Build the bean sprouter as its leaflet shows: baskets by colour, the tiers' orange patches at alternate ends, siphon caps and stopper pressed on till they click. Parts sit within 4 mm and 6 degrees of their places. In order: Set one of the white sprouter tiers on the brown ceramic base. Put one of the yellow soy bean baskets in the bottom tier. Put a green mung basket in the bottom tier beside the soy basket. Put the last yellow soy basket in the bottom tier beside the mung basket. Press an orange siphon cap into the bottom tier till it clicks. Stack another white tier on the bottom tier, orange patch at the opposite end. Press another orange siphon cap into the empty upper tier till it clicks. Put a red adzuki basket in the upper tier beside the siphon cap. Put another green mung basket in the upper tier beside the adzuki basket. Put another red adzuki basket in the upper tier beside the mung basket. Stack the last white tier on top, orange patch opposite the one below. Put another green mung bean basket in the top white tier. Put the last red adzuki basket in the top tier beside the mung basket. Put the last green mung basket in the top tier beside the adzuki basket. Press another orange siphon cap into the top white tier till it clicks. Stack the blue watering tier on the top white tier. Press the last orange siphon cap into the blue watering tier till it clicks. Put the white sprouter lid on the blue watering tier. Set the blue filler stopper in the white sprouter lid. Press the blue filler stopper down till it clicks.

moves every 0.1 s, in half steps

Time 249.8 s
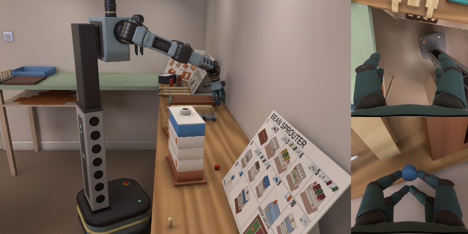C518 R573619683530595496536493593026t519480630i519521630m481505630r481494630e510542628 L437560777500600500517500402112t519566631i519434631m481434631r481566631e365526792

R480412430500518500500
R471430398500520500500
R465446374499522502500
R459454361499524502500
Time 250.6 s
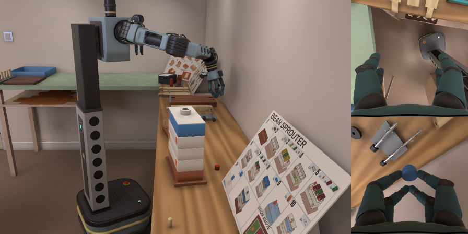C518 R562598642529595489558492581026t519480630i519521631m481505630r481494630e502530587 L437559777500600500517500402112t519566631i519434631m481434631r481566631e365526792

R458460355498526503500
R457460354499524502500
R457460354499524502500
R457458354499524502500
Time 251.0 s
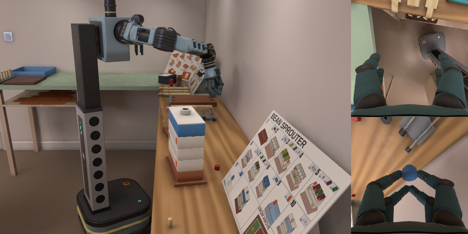C518 R555591617527595485569492571026t519480630i519521631m481505630r481494630e489522571 L437559777500600500517500402112t519566631i519434631m481434631r481566631e365526792

R457458354499524502500
R457458354499524502500e408466450
R458460355499524502500e411472461
R457460357499524502500
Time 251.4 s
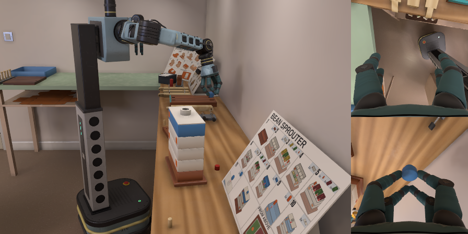C518 R548584591524595481579492561026t519480630i519521631m481505630r481494630e472515561 L437559777500600500517500402112t519566631i519434631m481434631r481566631e365526792

R456460356499524502500
R456458356499524502500
R457458357500524500500
R456458359500524500500
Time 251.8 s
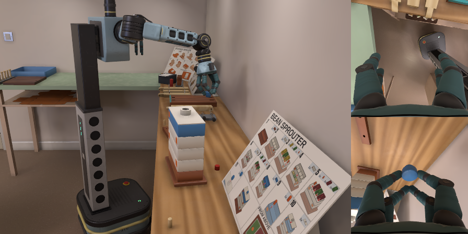C518 R541577565520595478587492549026t519480630i519521631m481505630r481494630e457510557 L437559776500600500517500402112t519566631i519434631m481434631r481566631e365526792

R456460359499524502500
R456460359499524502500e458496498
R457460357497524501500
R458458360498524499500
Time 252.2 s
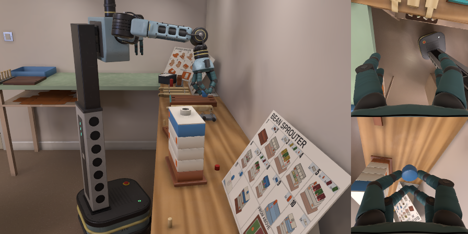C518 R534570540516596476593493535026t519480630i519521631m481505630r481494630e449509557 L437559776500600500517500402112t519566631i519434631m481434631r481566631e365527792

R458458360498524499500
R459460365498522499500
R464466386497520501500
R474474414497514501500
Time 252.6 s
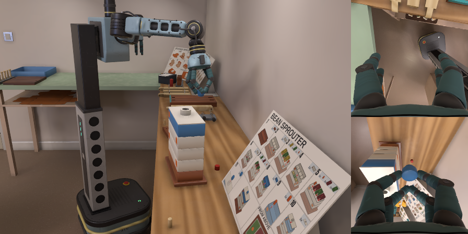C518 R527563516513596474597492522026t519480630i519521631m481505630r481494630e448508557 L437559776500600500517500402112t519566631i519434631m481434631r481566631e365527792

R484484448497510501500
hold
hold
hold
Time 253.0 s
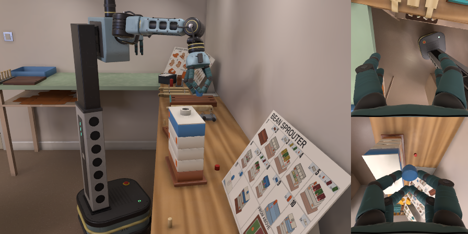C518 R526562509512596473598493518026t519480630i519521631m481505630r481494630e450508557 L437559776500600500517500402112t519566631i519434631m481434631r481566631e365527792

hold
hold
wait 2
R498498503
hold
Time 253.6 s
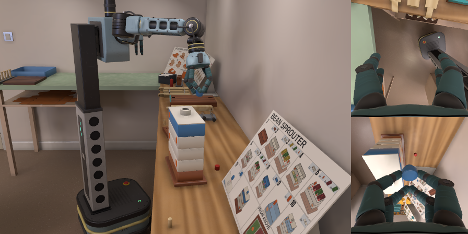C518 R526562509512595473598493518026t519480630i519521631m481505630r481494630e450508557 L437559776500600500517500402112t519566631i519434631m481434631r481566631e365527792

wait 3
Ri500483494
hold
hold
R487498484
R476498464500498500500
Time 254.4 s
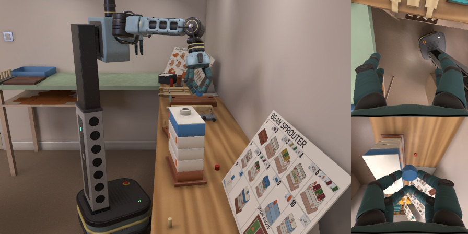C518 R526562509512595473598493518026t519480630i519521631m481505630r481494630e450508557 L437559776500600500517500402112t519566631i519434631m481434631r481566631e365527792

R458500437
R448502421
R445502414500498500500
R449504419499498502500
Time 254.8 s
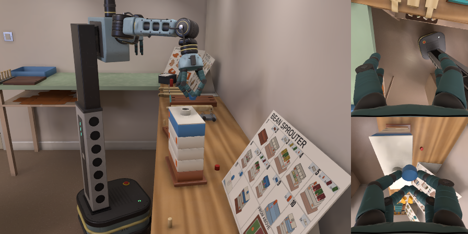C518 R518562496512596474598493520026t519480630i519521631m481505630r481494630e450510557 L437559776500600500517500402112t519566631i519434631m481434631r481566631e365527792

R461514440
R475522461499500502500
R486518481
hold
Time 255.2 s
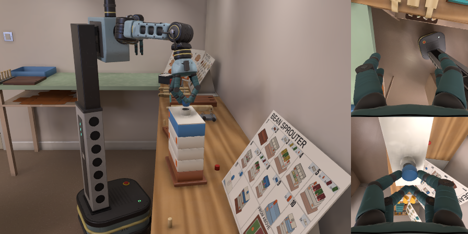C518 R513565487512596474598494520026t519480630i519521631m481505630r481494630e453512556 L437559776500600500517500402112t519566631i519434631m481434631r481566631e365527792

hold
hold
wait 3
R499500502t500514495i500476489m500478487r500521487
R499502502t500517494i500472487m500475484r500525484
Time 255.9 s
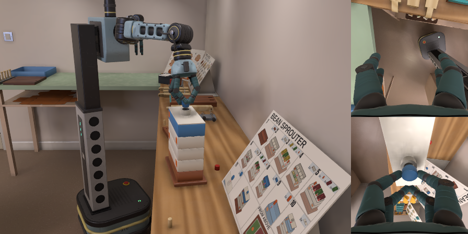C518 R513566487511596473598494520025t519480630i519521630m481504630r481494630e453512556 L437559776500600501517500402112t519566631i519434631m481434631r481566631e365527792

R497506501501498498500i500471487
R497508501i500472487m500474483r500525484
R496510502
R498512503500502500500
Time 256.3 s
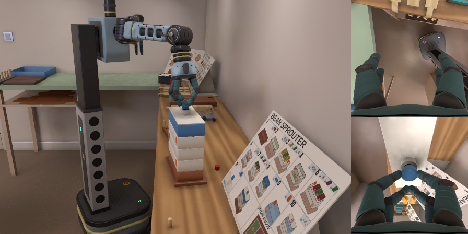C518 R513567487512596474598493521025t519480630i519520630m481504630r481494630e453513556 L437559776500600500517500402112t519566631i519434631m481434631r481566631e365527792

R499512502
R499512502
R499516502
R500520500
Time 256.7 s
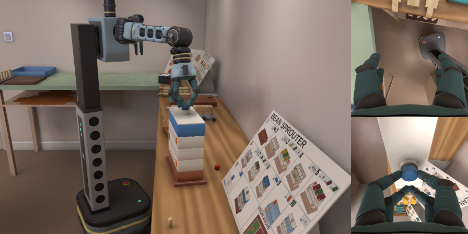C518 R512568487512596474598493520025t518480630i519521630m481504630r481494630e453514556 L437560777500600500517500402112t519566631i519434631m481434631r481566631e365527792

R500522500
R501526498t500518493i500472488
R502504497500500500500
hold
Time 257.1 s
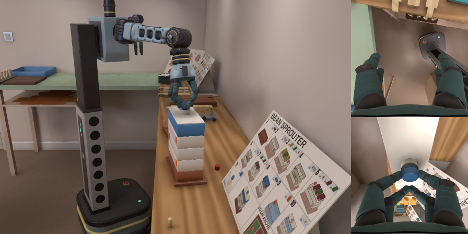C518 R512569488512596474598493520025t518481629i519522630m481504630r481494630e453514556 L436560777500600500517500402112t519566631i519434631m481434631r481566631e365527792

hold
R501504498
hold
hold
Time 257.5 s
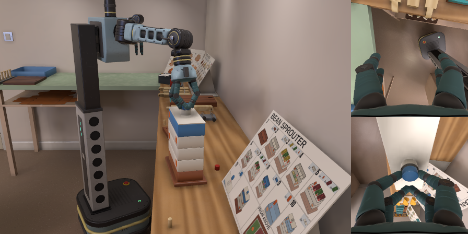C518 R513570487512596474598493520025t518481629i519522630m481504630r481494630e453514556 L437559776500600501517501402112t519566631i519434631m481434631r481566631e365527792

R498494503498500499500t500515494i500474489m500477485r500523486
Rt500507498i500488497m500489495r500511495
Rt500499500i500501500m500501500r500499500
Rt500497500i500503500m500503500r500497500
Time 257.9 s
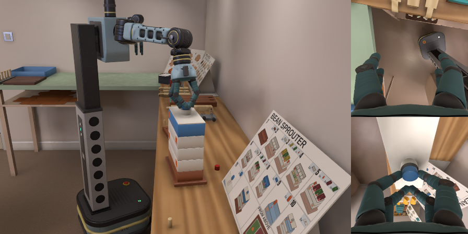C518 R513569487512596474598493520026t518480630i519523631m481505631r481493630e452514556 L437559776500600500517500402112t519566631i519434631m481434631r481566631e365527792

Rt500496500i500504500m500504500r500496500
R497494501t500491501i500508500m500516500r500484500
R497478501t500491501m500519500r500483500
R496464502t500496501i500502500
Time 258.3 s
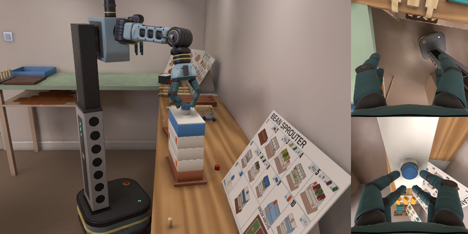C518 R513568487512596474598493520041t518472630i519529631m481517631r481482631e452513556 L437559776500600501517500402112t519566631i519434631m481434631r481566631e365527792

R498468503t500502500i500497500r500492500
R498482503
Rt500502500
Rt500504500i500495500m500496500r500504500
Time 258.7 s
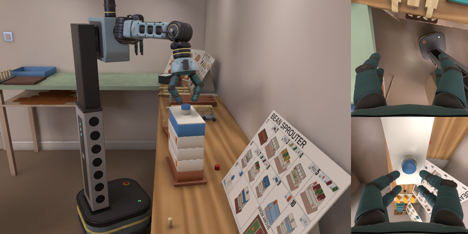C518 R513564487512596474598493520037t518474631i519527631m481526631r481474631e452512556 L437559776500600500517500402112t519566631i519434631m481434631r481566631e365527792

hold
R497498501t500504500i500495500
Rt500504500i500496500m500496500r500504500
Rt500504500i500496500m500496500r500504500
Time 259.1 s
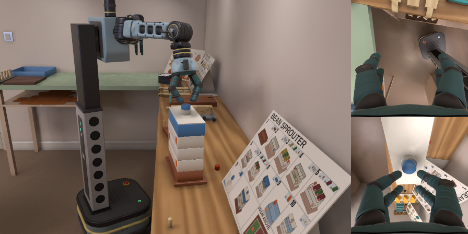C518 R513564487512596474598493520028t518478631i519522631m481522631r481479631e452512556 L437559776500600501517500402112t519566631i519434631m481434631r481566631e365527792

Rt500504500i500496500m500496500r500504500
Rt500504500i500496500m500496500r500504500
Rt500504500i500496500m500496500r500504500
Rt500504500i500496500m500496500r500504500
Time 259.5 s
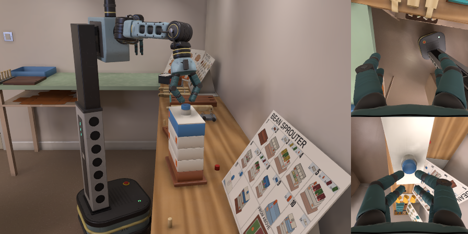C518 R513564487512596474598493520019t518483631i519518631m481517631r481483631e452512556 L437559776500600500517500402112t519566631i519434631m481434631r481566631e365527792

Rt500504500i500496500m500496500r500504500
Rt500504500i500496500m500496500r500504500
Rt500504500i500501500m500496500r500504500
Rt501504500m500496500r500504500
